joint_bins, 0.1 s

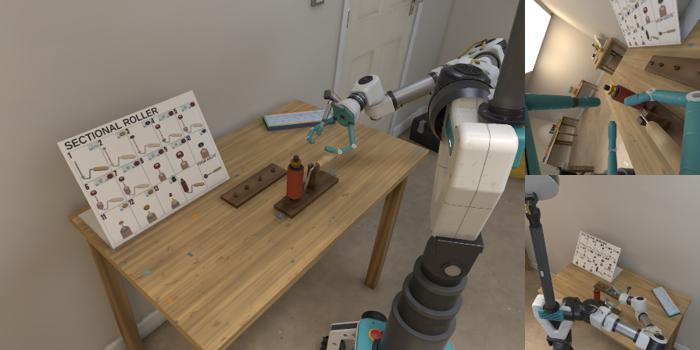R joints 99 114 -129 129 -22 41 -109, 370 -225 952, 41 86 -29, -13 -26 -96, 45, tips 0 -29 167, 25 14 169, -25 14 169. Torso joints 285. Base. Camera 240 731 1555, 23 -77 -59, -96 -29 1

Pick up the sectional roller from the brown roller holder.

127 124 120 126 143 131 107 67 128 128 128 128 128 128 128 128 128 128 128 128 128
